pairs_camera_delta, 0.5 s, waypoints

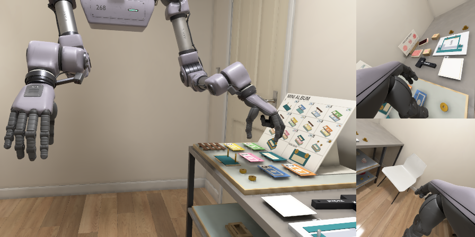R -292 60 618, -3 99 15, 23 15 -96, 96, tips 15 -12 123, 26 105 124, 5 106 125, -16 106 122, -40 102 103. L 275 58 919, -2 99 14, -91 -8 40, 68, tips 15 -5 125, 24 -89 126, 5 -88 125, -11 -40 66, -27 -38 60. Base. Camera 1154, 3 -99 -15

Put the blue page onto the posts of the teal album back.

R: position x=+0 y=+0 z=+0 | L: position x=+57 y=+51 z=+70 rotation rx=+1.1 ry=-22.7 rz=-3.8 grip=+1 thumb thumb_x=+0 thumb_y=+1 thumb_z=+0 index index_x=+0 index_y=-1 index_z=+0 middle middle_x=+0 middle_y=+0 middle_z=+1 ring ring_x=+0 ring_y=-1 ring_z=+0 little little_x=+0 little_y=-1 little_z=+0 | base forward=+0 left=+0 turn_left=+0.0
